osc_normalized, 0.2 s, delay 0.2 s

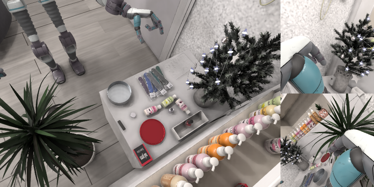R 452 -217 291, 11 96 -27, 99 -10 6, 119, tips 21 -14 152, 30 130 154, 6 130 155. L 598 447 245, 90 -2 -44, -22 -90 -39, 58, tips 22 -3 153, 22 -109 155, 8 -54 93. Camera 1056 7 932, -28 29 -91, 52 85 11

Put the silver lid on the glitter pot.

[-0.048, 0.088, -0.051, -0.014, 0.033, -0.013, -1.00, 0.000, 0.000, 0.000, 0.000, 0.000, 0.000, 0.000, 0.000, 0.000, 0.206, -0.191, 0.002, 0.052, 0.179, -0.057, 0.41, 0.012, -0.040, -0.082, 0.014, 0.040, -0.068, 0.000, 0.000, 0.000]
